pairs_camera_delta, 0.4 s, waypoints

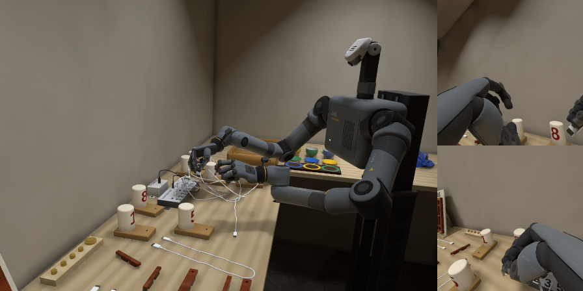R -82 93 1320, -12 83 -54, -99 -14 2, 0, tips 18 42 123, 24 51 125, 6 56 124, -14 42 57. L 0 111 1201, -86 38 34, 50 54 67, 12, tips 17 -26 108, 26 -66 109, 6 -44 75, -13 -40 66. Base. Camera 607, 3 -96 -26

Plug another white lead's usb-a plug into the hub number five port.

R: position x=-42 y=+4 z=+52 rotation rx=+23.7 ry=-10.0 rz=+5.6 grip=+1 thumb thumb_x=+3 thumb_y=+26 thumb_z=-13 index index_x=-1 index_y=-16 index_z=-7 middle middle_x=+0 middle_y=-14 middle_z=-7 ring ring_x=+0 ring_y=-1 ring_z=+0 | L: position x=+9 y=+7 z=-19 grip=+1 thumb thumb_x=+0 thumb_y=+0 thumb_z=+0 index index_x=+0 index_y=+0 index_z=+0 middle middle_x=+0 middle_y=+0 middle_z=-1 ring ring_x=+0 ring_y=+0 ring_z=+0 | base forward=+0 left=+0 turn_left=+0.0
